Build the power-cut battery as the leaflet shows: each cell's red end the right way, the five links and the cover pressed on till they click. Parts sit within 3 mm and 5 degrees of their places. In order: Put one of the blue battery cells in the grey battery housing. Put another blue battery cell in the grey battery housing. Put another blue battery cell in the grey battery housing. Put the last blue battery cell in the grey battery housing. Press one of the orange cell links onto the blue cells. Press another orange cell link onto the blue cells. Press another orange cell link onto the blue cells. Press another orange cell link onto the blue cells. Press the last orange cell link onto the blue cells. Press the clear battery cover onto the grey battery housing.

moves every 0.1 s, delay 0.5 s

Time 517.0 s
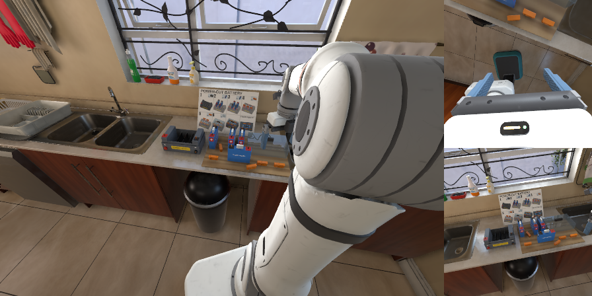C541 R552592367500600500597500525110e527515279

hold
B503500500
B511500500
B521500500
B531500500
B538500500
B543500500
B545500500
B544500500
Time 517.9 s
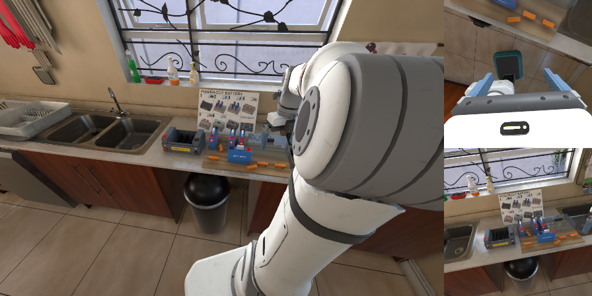C541 R552592367500600500597500525110e527515280

B541500500
B535500500
B526500500
B515500500
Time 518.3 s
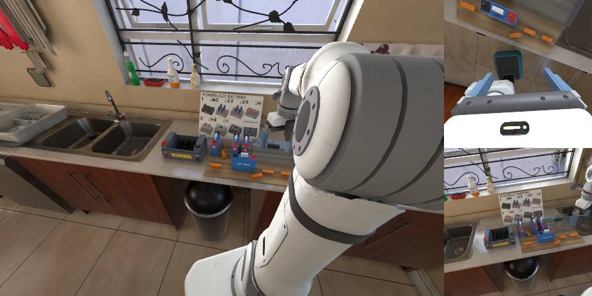C541 R552592367500600500597500525110e527515279

hold
hold
hold
hold
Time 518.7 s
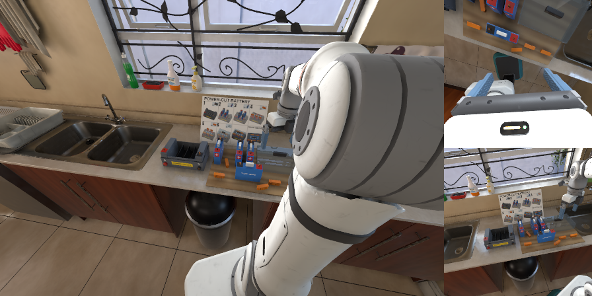C541 R552592367500600500597500525110e527515279

hold
hold
R498505507500500500460
R496512517500500500460
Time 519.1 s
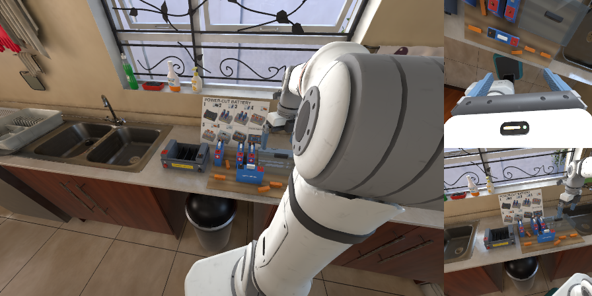C541 R552592367500600500597500525110e527515279

R493523531500503500460
R490531541500507500460
R488535546500513500460
R488536548500518500460
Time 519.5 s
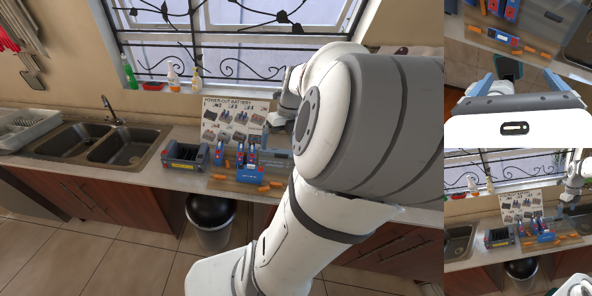C541 R552593369500600500597500525110e527515281

R488537549501520500460
R488537549501520500463
R488537547501515500500
R489536543501510500500
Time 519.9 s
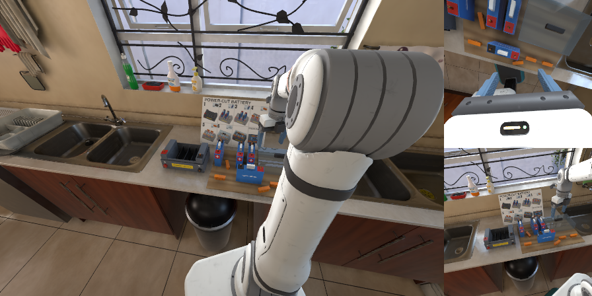C541 R548605384500600499599500515076e530518297

R492530531
R496521518
R499510507
hold
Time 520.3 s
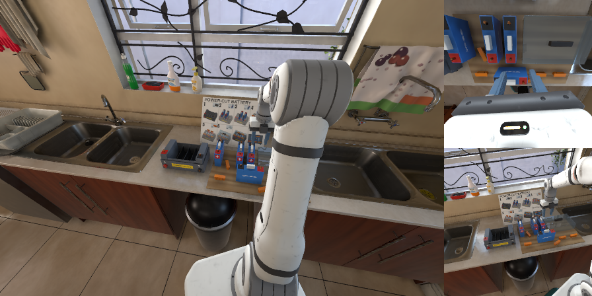C541 R543621405500600499599500488040e532525320

hold
hold
R500507500500501500500
R500515500
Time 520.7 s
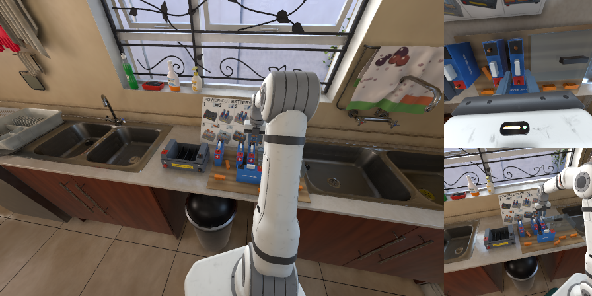C541 R541630414500600500599500484030e532531331

R500521500500501500500
R500521500
R500513499
R500504500
hold
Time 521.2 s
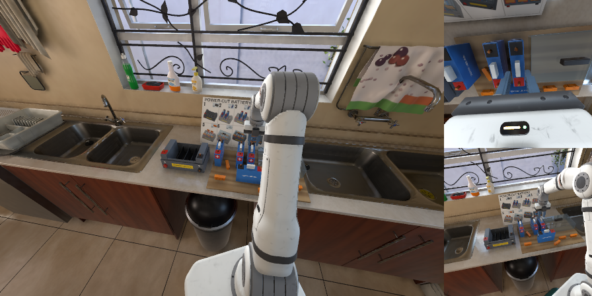C541 R541632414500600500599500484030e532532332

R500499500500500500470
hold
hold
hold
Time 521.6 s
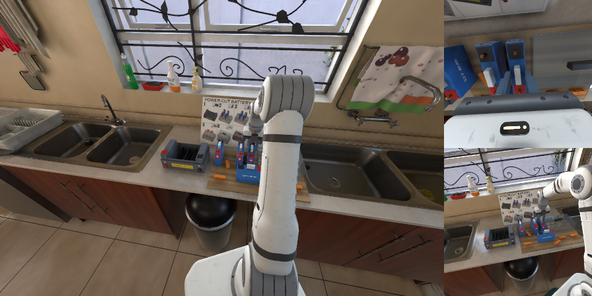C541 R541639414500600500599500483030e532534334

hold
hold
hold
hold
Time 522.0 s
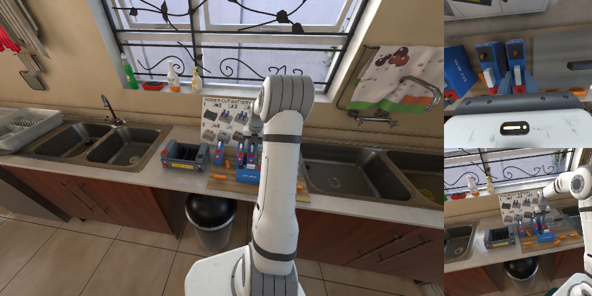C541 R541639414500600500599500483017e532534334

R500491500
R500479500
R499459500
R497441500
R493434501
R487437501
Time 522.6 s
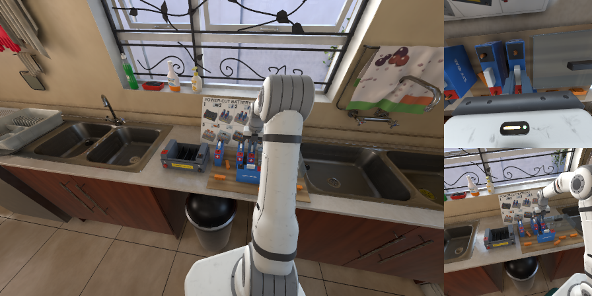C541 R541639414500600500599500483012e532533333

R476449501
R465461502
R453478503
R444491503
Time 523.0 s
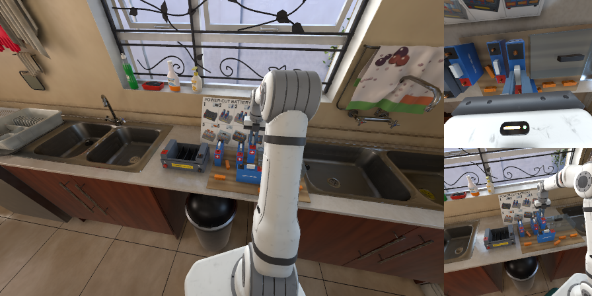C541 R539618414500600499599500483012e531529327

R439497502
R438498502
R438497503
R439497503
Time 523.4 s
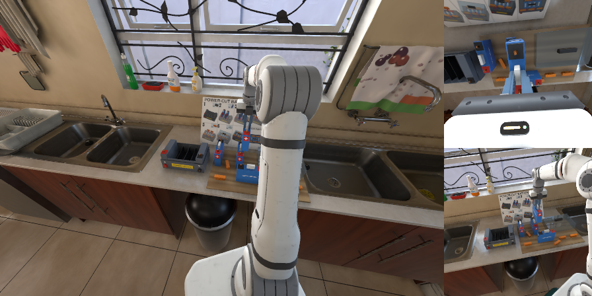C541 R525602415500600500599500483012e525527323

R439498503
R439498503
R438497503
R438497502
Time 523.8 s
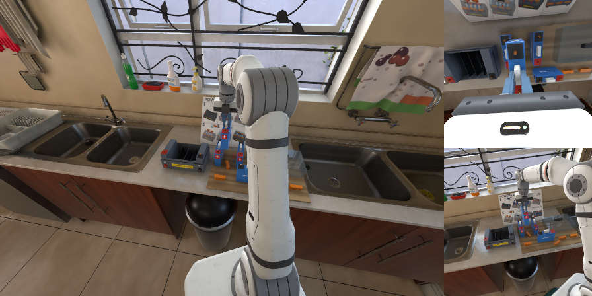C541 R499602417501600500599499483012e516529326

R439498502
R439499503
R440502503
R445505502
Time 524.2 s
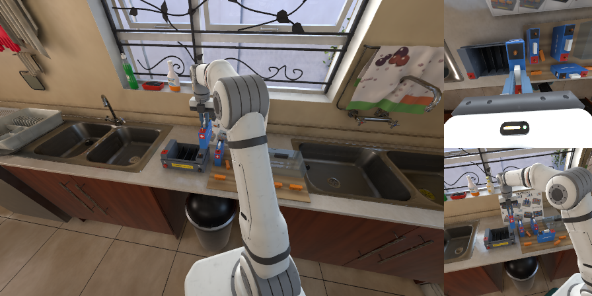C541 R472602418501600500599499483012e505535331

R461508501
R478509500
R492504500
hold
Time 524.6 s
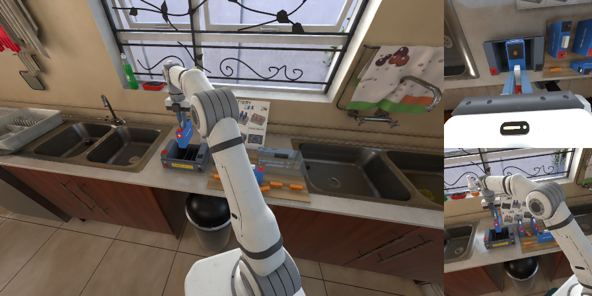C541 R446603420501600500599499483012e491545338

hold
R502497499
hold
R501498499
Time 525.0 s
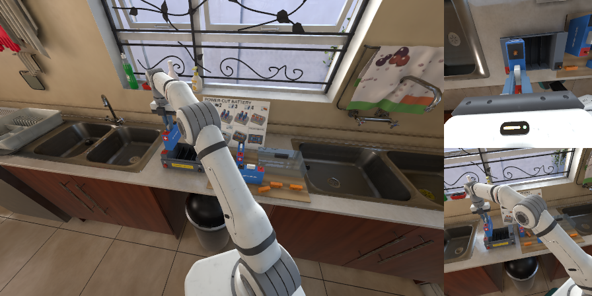C541 R434608420500600500599500483012e484553342

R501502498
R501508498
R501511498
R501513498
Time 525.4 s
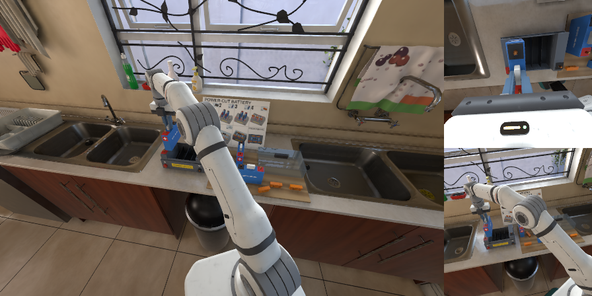C541 R434608420500600500599500483012e484553342

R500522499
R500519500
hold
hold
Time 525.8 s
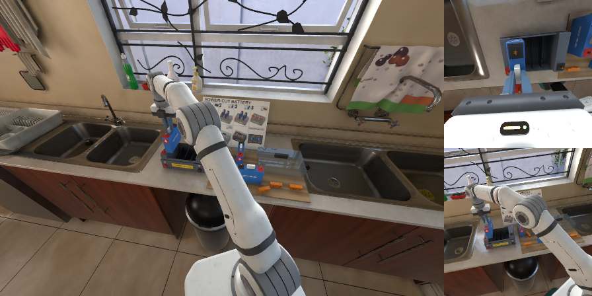C541 R434611420500600500599500483000e484552342

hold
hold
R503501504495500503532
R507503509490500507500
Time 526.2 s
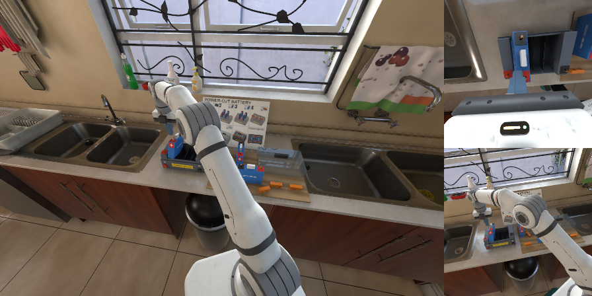C541 R434617420500600500599500483000e484552342

R509505513487500509500
R509504512487500509500
R508503510488501508500
R507503510489501507500
R505502507492500505500
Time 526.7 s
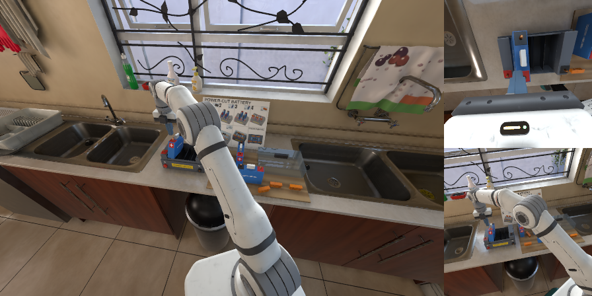C541 R435617421497600495599502483005e485556346

hold
hold
hold
R499505498499500500500
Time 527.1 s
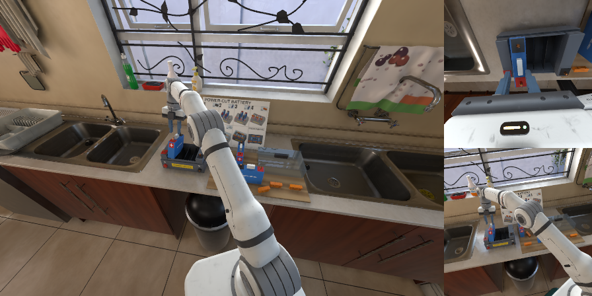C541 R438619426485596478598511481032e488569357

R498510496
R498512494499500500500
R498511495
R499509497
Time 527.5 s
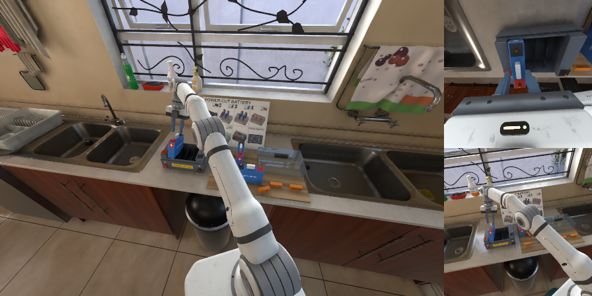C541 R439619427482594473597513481032e488573359

R499506498
hold
hold
hold
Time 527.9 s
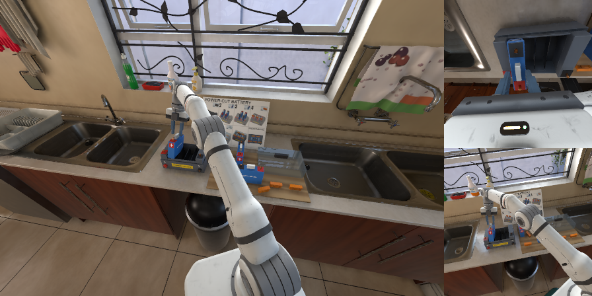C541 R439624425482594471597513481032e488571358

R500500500500500500468
hold
hold
hold
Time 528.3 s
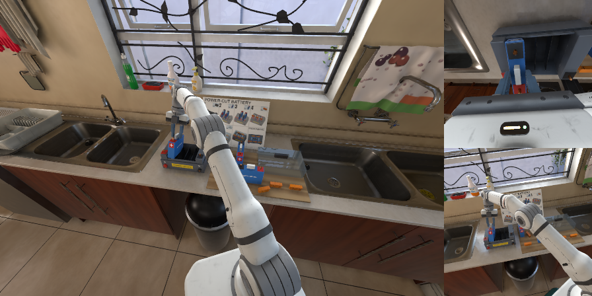C541 R438626425482594471597513481032e488570357

hold
hold
hold
hold
hold
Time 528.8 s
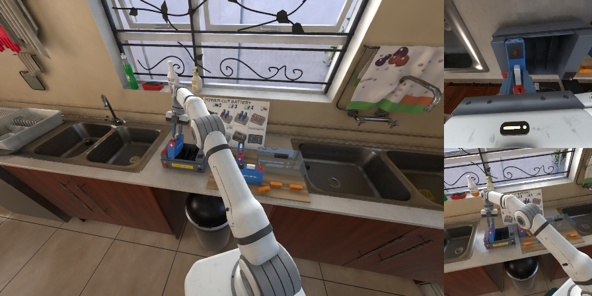C541 R438626425482594471597513481012e488570357

hold
R500495500501500499500
R499490499503500498500
R497482496507500495500
R496474494511500494500
R494471491513500493500
R493470490514500492500
R493474491512499493500
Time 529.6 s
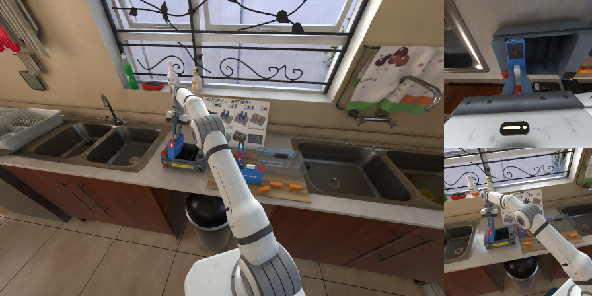C541 R438626424483594472597512481012e488569356

R495480492509499495500
R498489496505500497500
hold
hold
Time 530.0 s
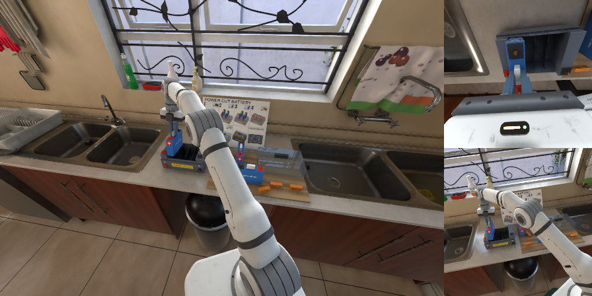C541 R436617422493599489598505482012e485557346

hold
hold
hold
R500496498
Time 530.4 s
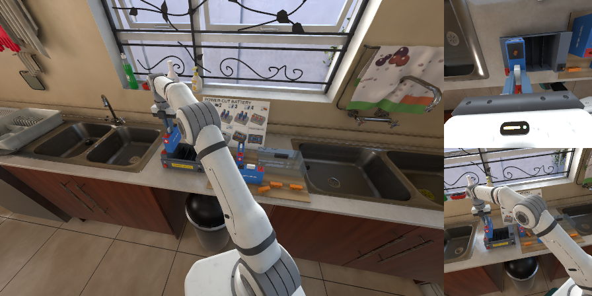C541 R434611420500600500599500483012e484552341

hold
R501496498
hold
R501496499
hold
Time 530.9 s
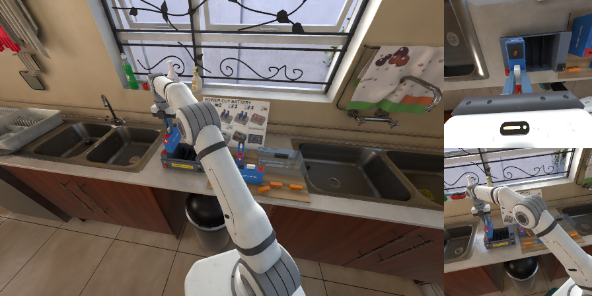C541 R434611420500600500599500483012e484552341

R500499499
R501505499
R501511499
R501514499
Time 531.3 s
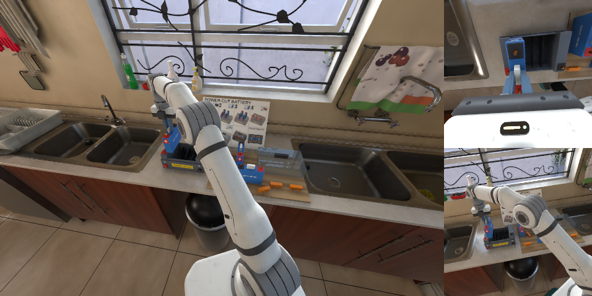C541 R434611420500600500599500483012e484552341

R500517499
R501520499
R501522499
R501522499
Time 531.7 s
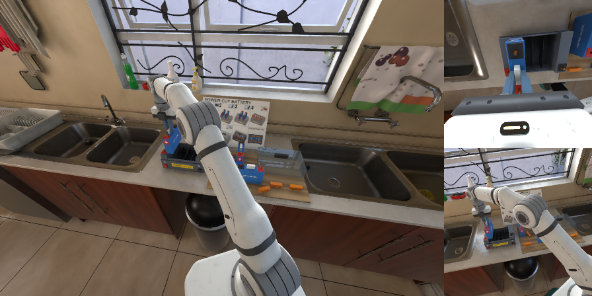C541 R434614420500600500599500483012e484552341

R501524500
R500520500
R501517500
R501515500
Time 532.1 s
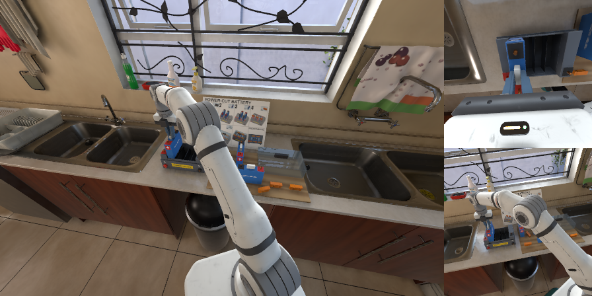C541 R434624420500600500599500483012e484553342

R501512500
R500508500
R500504499
hold
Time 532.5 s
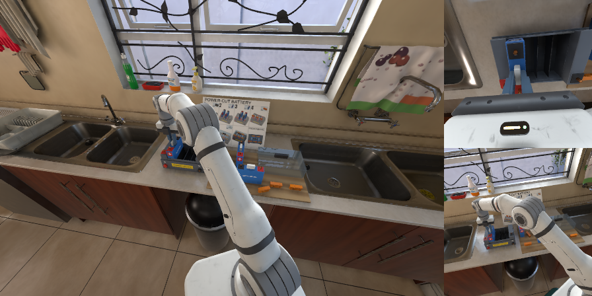C541 R434634420500600500599500483012e483555343

R500500499
hold
hold
R500503499501500500510
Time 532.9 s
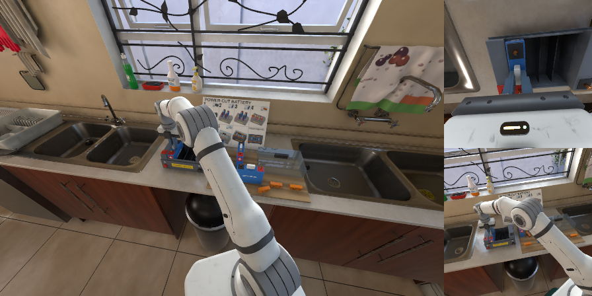C541 R434639420500600499599500483012e482556344

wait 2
R500500500
R501493500
R501484500
R503474500
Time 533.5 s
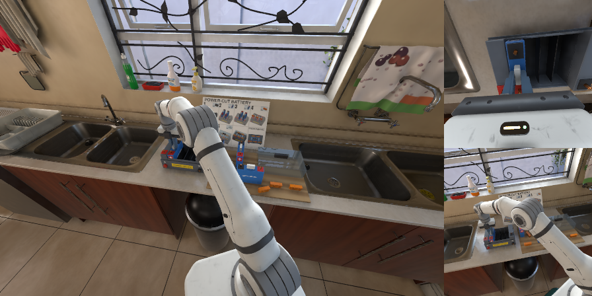C541 R434640420500600500599500483015e482556344

R508467500
R522469501500500500508
R543479501
R558490502
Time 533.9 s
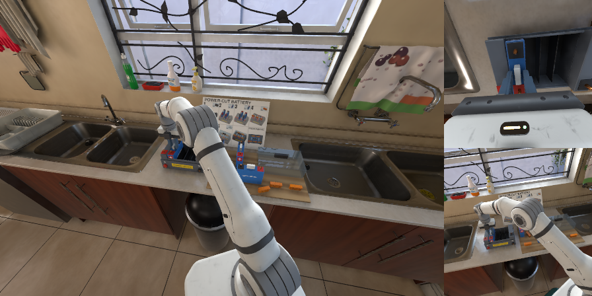C541 R434638420500600500599500483022e483555343

R565497502
R566502502
R566504502
R565505502
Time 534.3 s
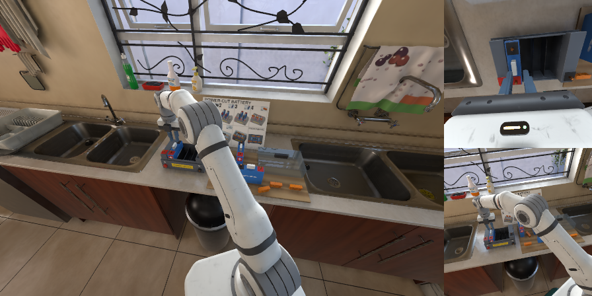C541 R441626420500600500599500483022e489548341

R563507502
R554509502
R538510501
R520508500
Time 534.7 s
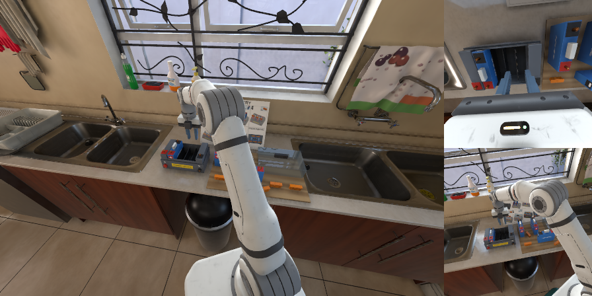C541 R468625421499600500599501483030e503539337

R507504500
hold
hold
hold
